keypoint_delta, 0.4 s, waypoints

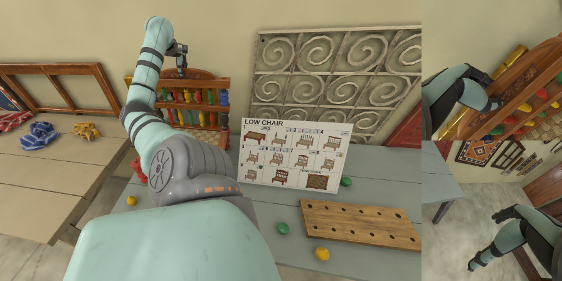R 533 313 -217, -1 100 0, 99 1 15, 81, tips 13 -10 103, 18 89 104, 3 90 105. L -138 288 721, -1 100 3, -21 3 -98, 13, tips 12 -25 105, 20 -50 106, 5 -50 105. Base. Head 81 43. Camera 711, -5 69 72, 100 7 0

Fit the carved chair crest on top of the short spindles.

R500500500 L500508499504500513498501489t501481494i498509497m500508496 B500500500
